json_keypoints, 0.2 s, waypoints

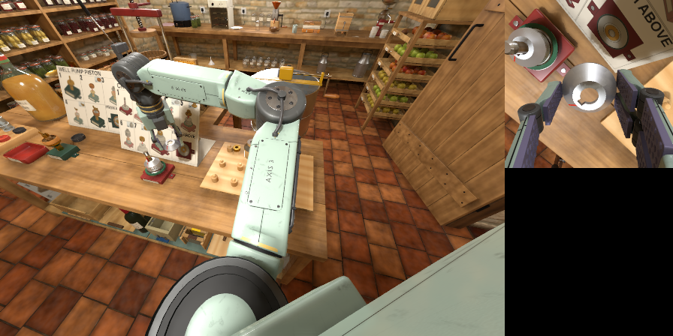R 783 66 166, 16 1 -99, 17 -99 2, 56. Base. Head -22 48. Camera 229 -30 557, 62 -25 -74, -38 -93 0
{"arm": {"points": [764.8, 64.9, 284.4, 777.0, 103.4, 165.1, 789.8, 28.3, 166.5]}, "base": [0.0, 0.0, 0.000], "head": [-0.389, 0.838]}

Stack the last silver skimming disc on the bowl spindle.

{"arm": {"points": [780.1, 116.7, 281.1, 792.3, 152.5, 161.9, 804.5, 83.5, 163.1]}, "base": [0.3, 0.4, 0.000], "head": [-0.387, 0.838]}
